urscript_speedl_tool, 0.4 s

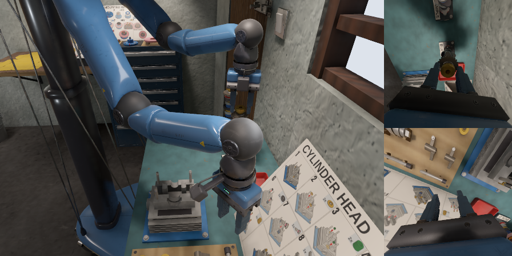R 82 468 343, 0 100 0, -61 0 79, 43. L 148 358 669, 0 100 0, 97 0 -23, 40. Base. Camera 589, -1 54 84, 100 2 0

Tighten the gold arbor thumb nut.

speedl(in_tool([0.000, 0.000, 0.000, 0.00, 0.00, 0.00]), a=5) # right
rq_move(138) # right
speedl(in_tool([0.002, 0.001, 0.002, 0.00, 0.00, -1.94]), a=5) # left
rq_move(146) # left
set_base([0.000, 0.000, 0.000])
